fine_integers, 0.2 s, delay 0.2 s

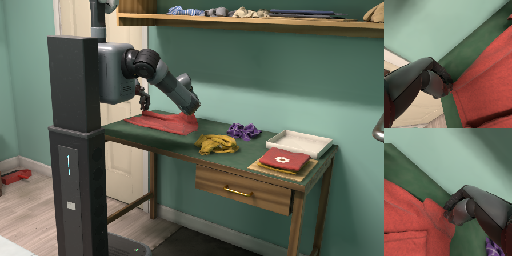R 676 -142 85, 1 0 -100, 100 -1 1, 0, tips 17 46 120, 25 60 124, 6 58 123, -13 54 121. L 670 163 53, 1 1 -100, -99 13 0, 0, tips 18 -43 121, 24 -58 125, 6 -56 123, -13 -51 121. Base. Camera -1280 -1093 637, 86 41 -29, 44 -90 3
67586,-14153,8473,22278,22069,193,0,1719,4620,12049,2467,5991,12447,560,5814,12342,-1319,5407,12124,66963,16337,5287,-20683,23535,16,0,1783,-4279,12137,2444,-5758,12484,560,-5577,12316,-1292,-5102,12121,0,0,0

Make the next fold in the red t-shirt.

65320,-14073,9752,22709,21615,70,0,2023,6553,11105,2362,4323,11789,560,5121,12038,-1328,5400,12125,67398,16328,5394,-20688,23528,8,0,2085,-6572,11011,2244,-3951,11666,560,-5017,12021,-1300,-5094,12122,0,0,-4
